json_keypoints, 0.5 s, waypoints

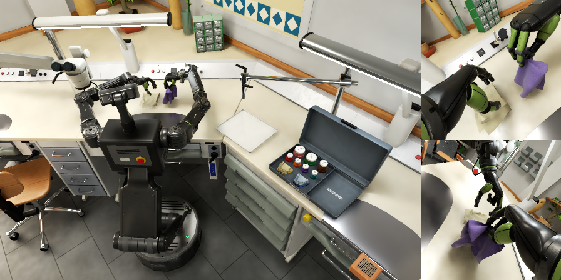R 627 -47 133, 6 38 -92, 15 91 38, 0, tips 18 47 121, 25 59 125, 2 50 122, -10 43 56, -22 41 51. L 621 72 115, 7 -29 -96, -96 24 -14, 52, tips 15 -14 125, 24 -80 126, 6 -81 125, -10 -40 66, -22 -39 59. Base. Camera -938 -536 1235, 69 10 -71, 8 -99 -6
{"right": {"points": [619.7, -91.8, 244.3, 625.5, -55.8, 129.5, 628.6, -37.6, 137.1], "thumb": [18.1, 46.7, 121.5], "index": [25.0, 59.2, 125.5], "middle": [1.9, 50.1, 122.3], "ring": [-10.4, 42.6, 56.2], "little": [-22.2, 41.4, 50.6]}, "left": {"points": [613.1, 106.2, 229.4, 586.8, 80.3, 109.7, 655.8, 63.1, 119.8], "thumb": [14.8, -13.6, 124.8], "index": [23.9, -80.3, 125.7], "middle": [6.2, -80.5, 125.4], "ring": [-9.7, -39.7, 65.8], "little": [-21.6, -39.1, 59.4]}, "base": [0.0, 0.0, 0.000]}

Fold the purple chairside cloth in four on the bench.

{"right": {"points": [614.9, -115.6, 226.8, 621.8, -75.0, 113.6, 624.8, -57.1, 122.0], "thumb": [20.1, 72.0, 107.3], "index": [20.3, 39.8, 117.3], "middle": [4.9, 41.3, 116.7], "ring": [-10.6, 42.8, 56.2], "little": [-21.8, 41.4, 50.5]}, "left": {"points": [613.0, 106.1, 229.4, 586.7, 80.2, 109.7, 655.7, 63.0, 119.8], "thumb": [14.7, -13.4, 124.8], "index": [23.9, -80.5, 125.7], "middle": [6.2, -80.6, 125.4], "ring": [-9.8, -39.8, 65.4], "little": [-21.3, -39.2, 59.1]}, "base": [-0.2, 0.0, 0.000]}
